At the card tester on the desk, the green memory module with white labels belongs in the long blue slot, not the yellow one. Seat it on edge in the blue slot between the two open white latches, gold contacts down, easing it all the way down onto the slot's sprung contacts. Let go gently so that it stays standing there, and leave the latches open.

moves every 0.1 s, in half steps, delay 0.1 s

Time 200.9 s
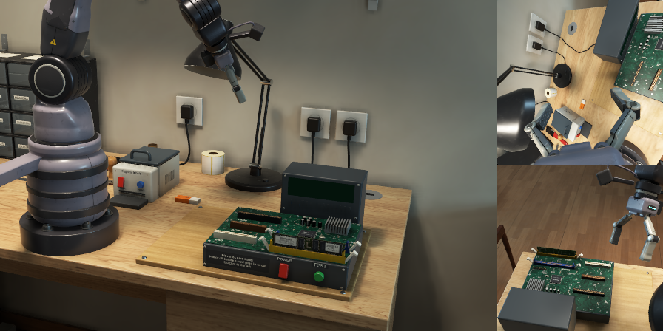C517 R495552558534580549527542413092

hold
R501506494495492497500
R506516483486480493500
R510526472475468487500
R513534462468458483500
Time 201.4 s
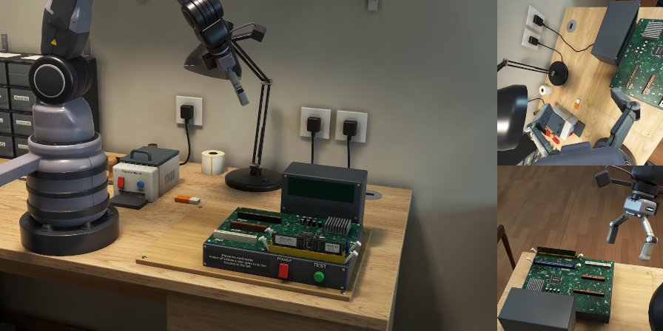C517 R496554556533582547537535414092

R517542455464448483500
R518546448460438482500
R519550442457428482500
R520554436454420481500
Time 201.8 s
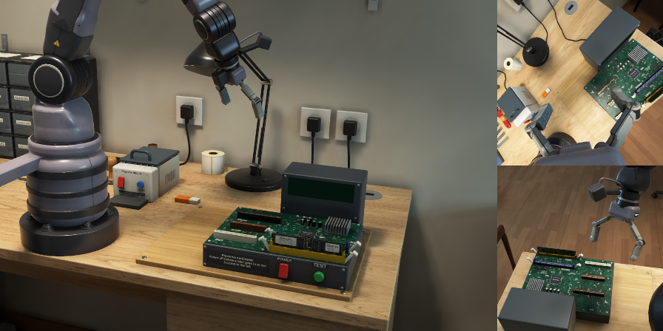C517 R499563546527589536572506431092

R521556432455414483500
R523558429455410483500
R523558429455406486500
R522558428456404489500
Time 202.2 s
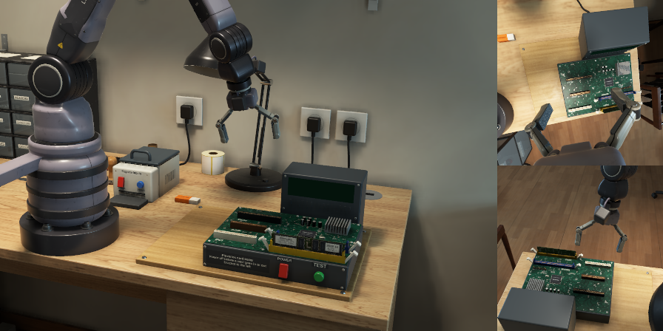C517 R504575531521596519598481489092

R522556431459404492500
R521554434463406494500
R520550440468410497500
R519548447470414498500
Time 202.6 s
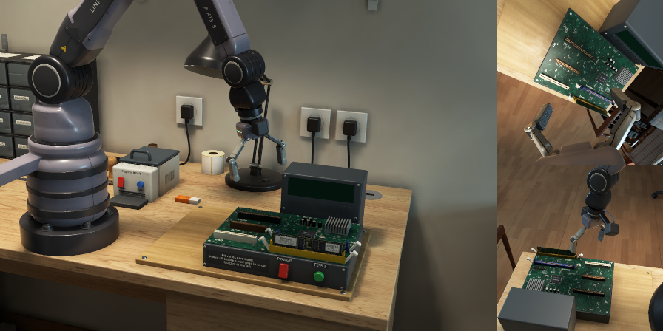C517 R508587517518598504579483559092

R517542455474426498500
R513536462479438501500
R508526471484452501500
R506518480488468501500
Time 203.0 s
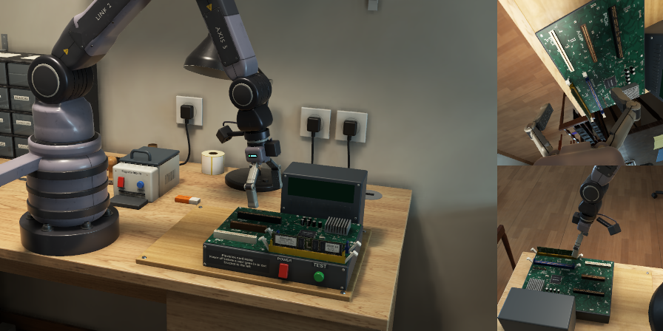C517 R511595508518598496540496592092

R503510490493482501500
hold
hold
hold
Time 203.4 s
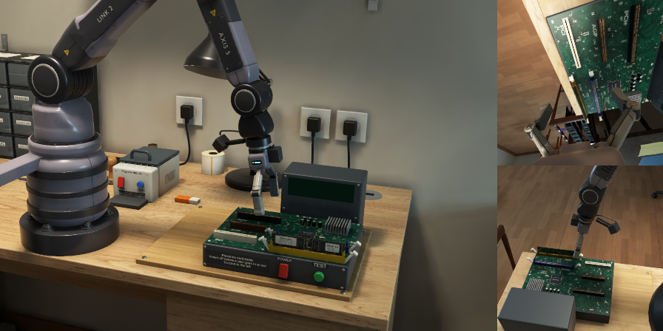C517 R512597506518598494529500596092

hold
R505510496503500499460
R510520489503500499460
R515526485501500498460
R516528481500500500460
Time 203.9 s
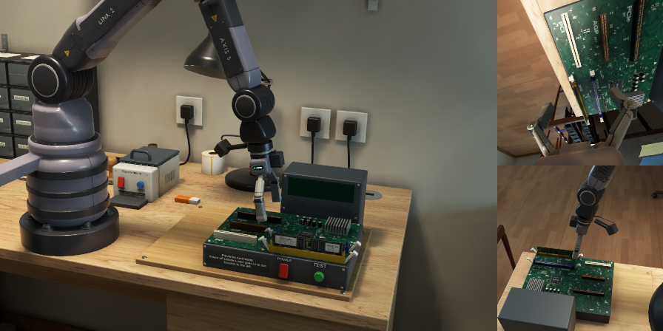C517 R513600504518598495529499596085

R516526481502502501460
R513524484503502499460
R510528489501500498460
R505530494500500500464
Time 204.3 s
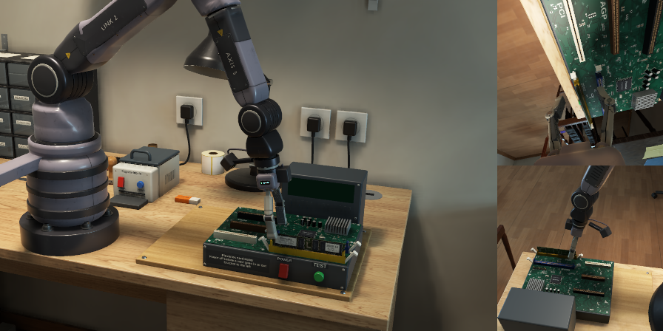C517 R516605501519598496530498595049

R504526497500500500500
R501516498
hold
R500502500
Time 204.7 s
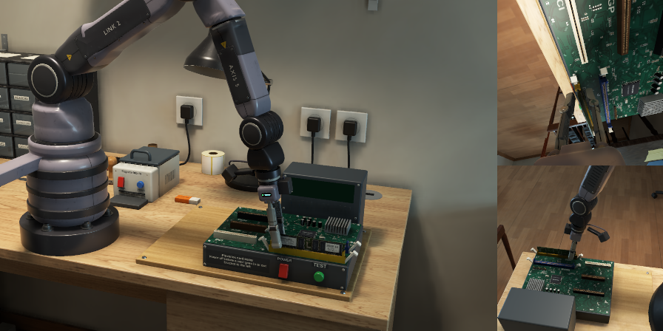C517 R517610500519598496529498596018

hold
hold
R500500500500500500482
hold
hold
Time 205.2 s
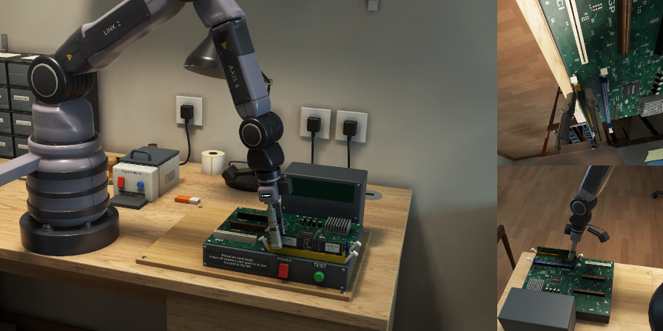C517 R517610500519598496529498596014

hold
hold
hold
hold
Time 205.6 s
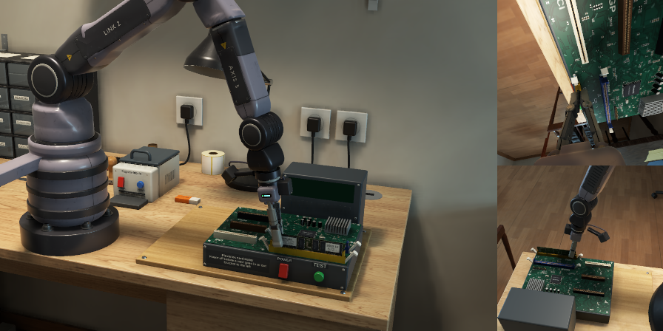C517 R517610500519598496530498596002

hold
R499494502
R497488501
R497484501
R497480501
R497478501
R497476501
hold
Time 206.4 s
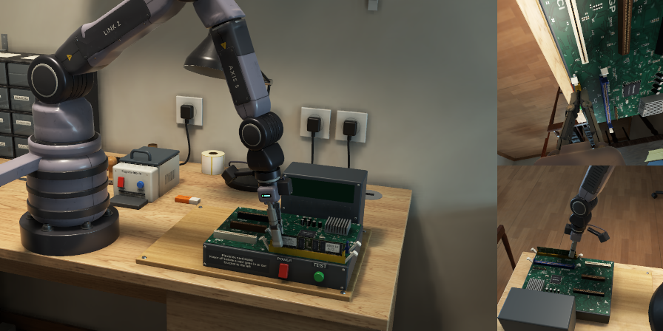C517 R517610500519598496530498595002

hold
hold
R497478501
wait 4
R497478501
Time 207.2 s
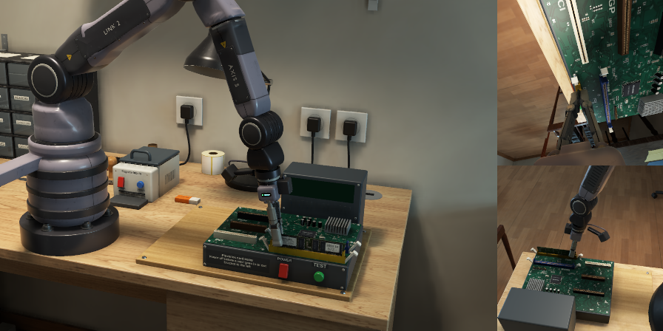C517 R516610500519598496529498596002

hold
hold
hold
hold
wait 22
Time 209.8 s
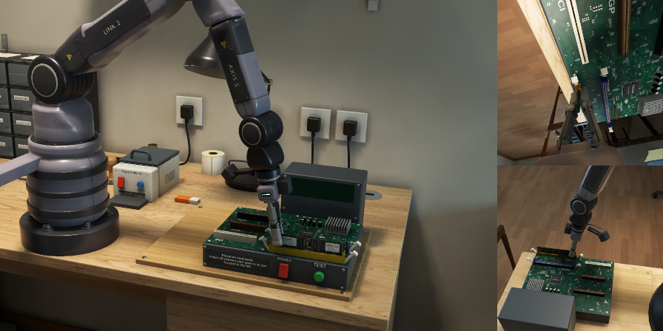C517 R516610500519598496529498596001

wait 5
R497476501
hold
hold
R500480500
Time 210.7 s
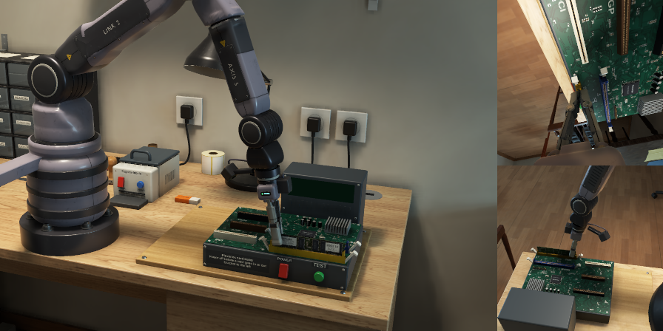C517 R516609500519598496530498596002

hold
hold
hold
R500478500
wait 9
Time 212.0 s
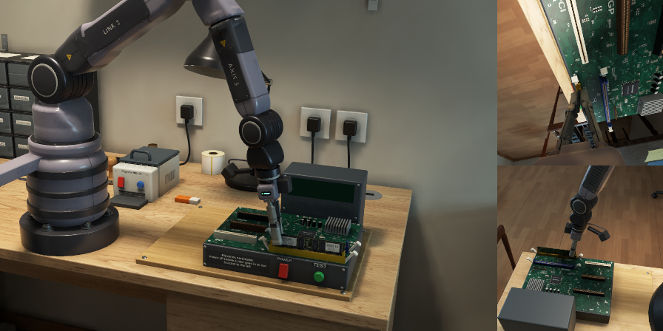C517 R516609500518598496529498596001

hold
hold
hold
hold
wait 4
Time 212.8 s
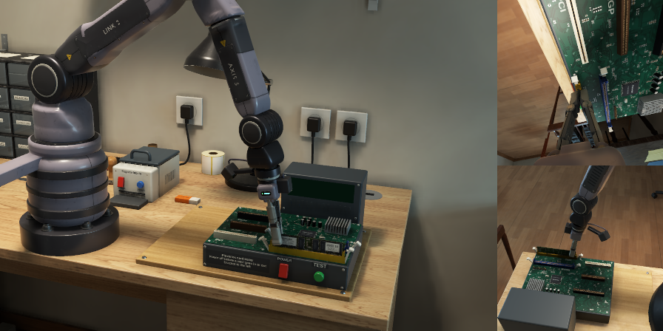C517 R516609500518598496529498596001

hold
hold
hold
hold
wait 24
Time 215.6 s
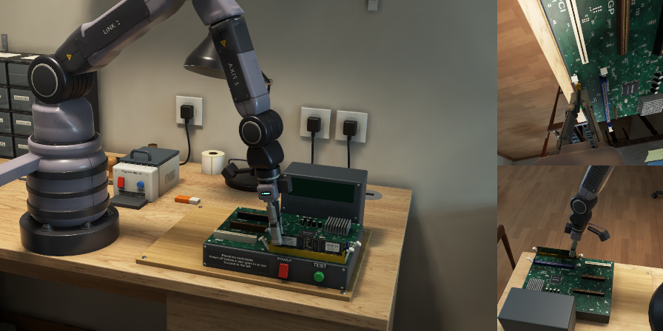C517 R516609500518598496529498596001

hold
hold
hold
hold
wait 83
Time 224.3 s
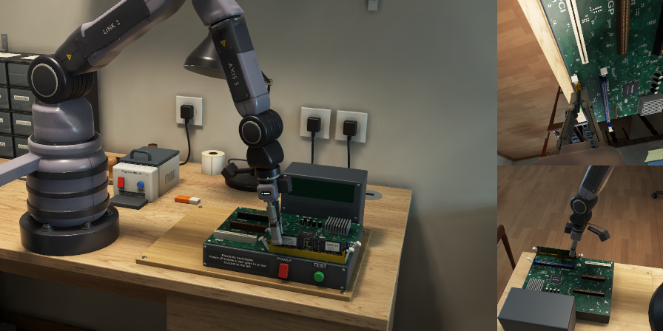C517 R516609500518598496529498596001

hold
hold
hold
hold
hold
hold
hold
hold
hold
hold
hold
hold
hold
hold
hold
hold
hold
hold
hold
hold
hold
hold
hold
hold
hold
hold
hold
hold
hold
hold
hold
hold
hold
hold
hold
hold
hold
hold
hold
hold
hold
hold
hold
hold
hold
hold
hold
hold
hold
hold
hold
hold
hold
hold
hold
hold
hold
hold
hold
hold
hold
hold
hold
hold
hold
hold
hold
hold
hold
hold
hold
hold
hold
R500480500
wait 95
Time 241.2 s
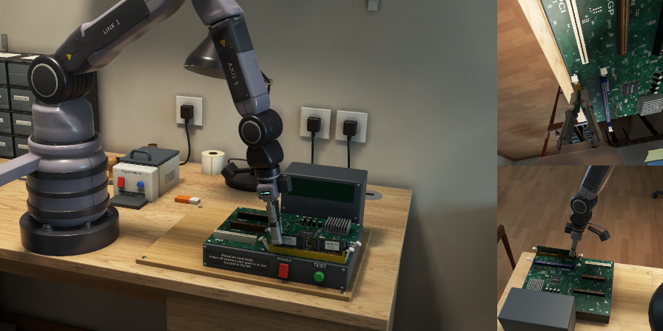C517 R516609500518598496529498596001

hold
hold
hold
hold
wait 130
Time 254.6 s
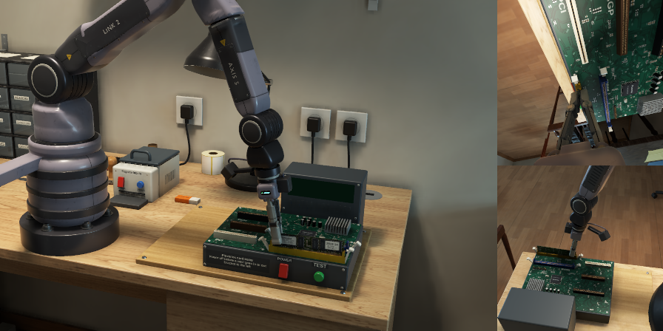C517 R516609500518598496529498596001

hold
hold
hold
hold
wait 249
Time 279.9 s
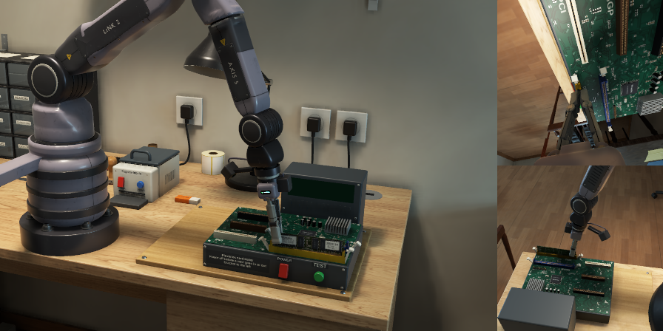C517 R516609500518598496529498596001

hold
hold
hold
R500504500
R500508500501500503500
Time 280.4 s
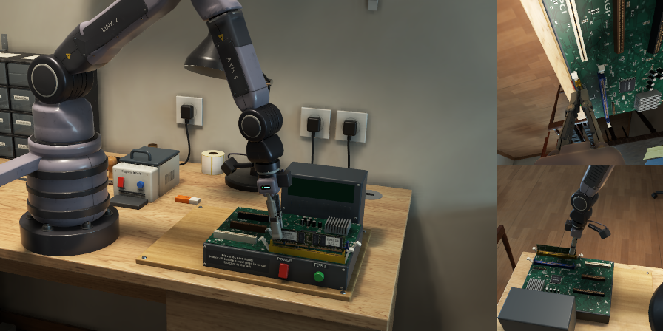C517 R516607500519598496529498596001

hold
R498504499501500503500
hold
R500502500
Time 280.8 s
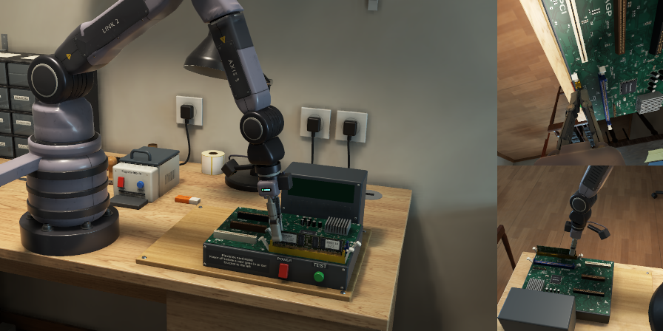C517 R516608500517598497529498596001

hold
hold
R500500500500500500510
R500500500500500500507
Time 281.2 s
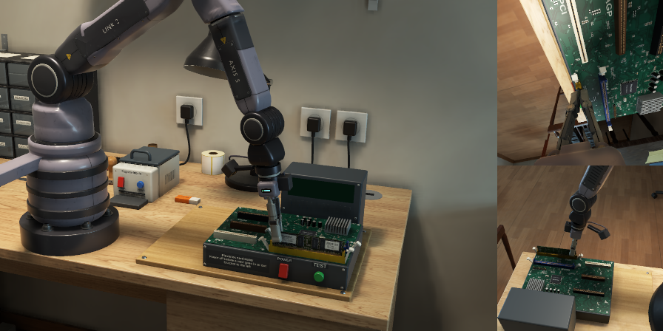C517 R516608500517598497529498596001

hold
hold
R503500499
R518502496
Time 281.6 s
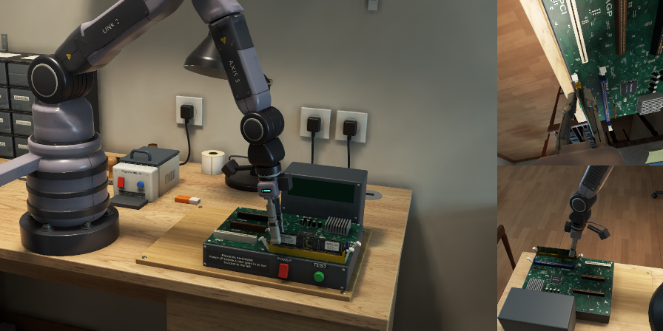C517 R516608500517598497529498596013

R535504489498500499500
R550506485496498498500
R556504484
R545504487498500499500
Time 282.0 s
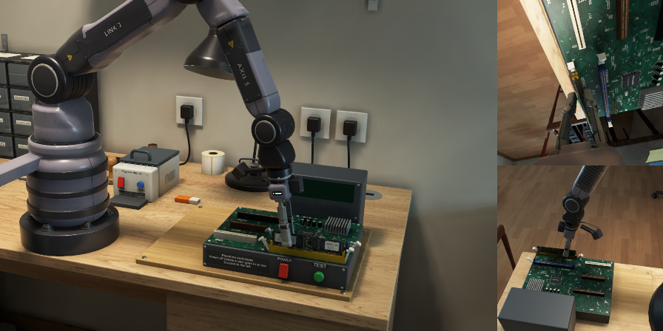C517 R522609498518598496529499596013

R531502493498500499500
R515502497
hold
hold
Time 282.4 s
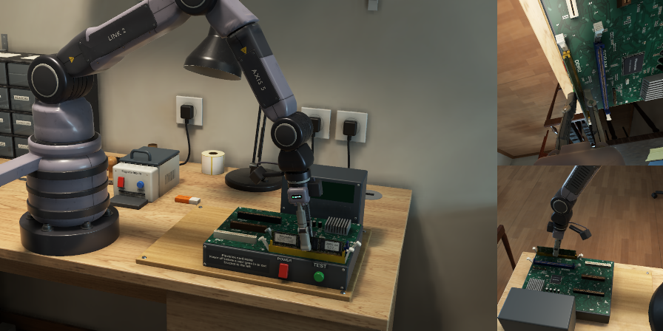C517 R529609496518598495529500596013

hold
R500500500500500500487
hold
hold
hold
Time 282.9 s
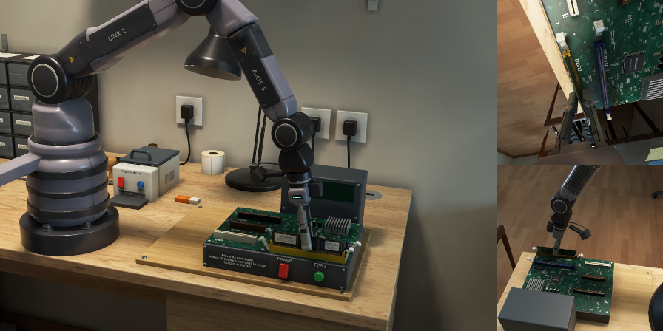C517 R529609496518598495529500596005

hold
hold
hold
hold
R500492500501500498500
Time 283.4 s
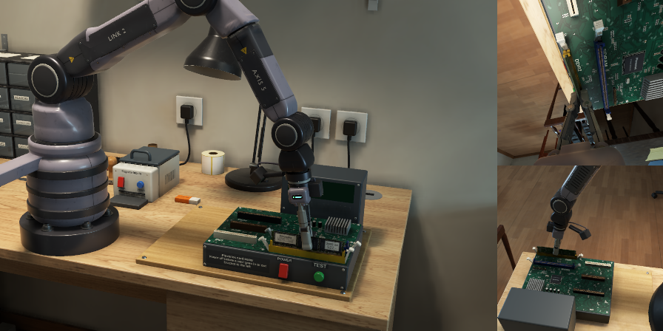C517 R529609496518598495529500596001

R500486500503500499500
R501482498
R501484498
R503490499
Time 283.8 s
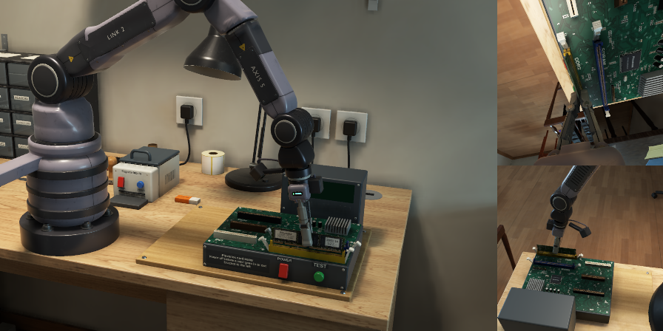C517 R529607496518598496529499596001

R503496499
R508498497
R513500497
R515500497
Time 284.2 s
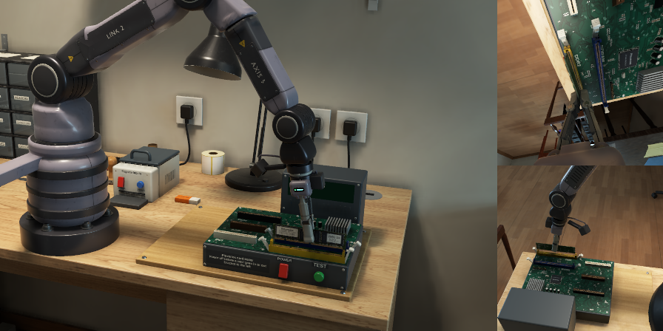C517 R530606496518598496529499596001

R513500496
hold
R503500499
hold
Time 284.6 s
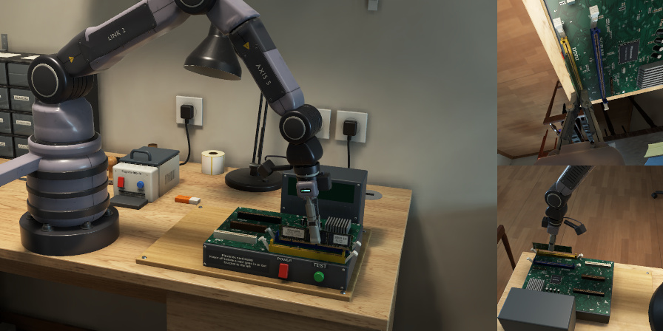C517 R533606495518598496529499596001

hold
R498496504
R498494508501500498500
R498492521499500497500
R498492535497500496500
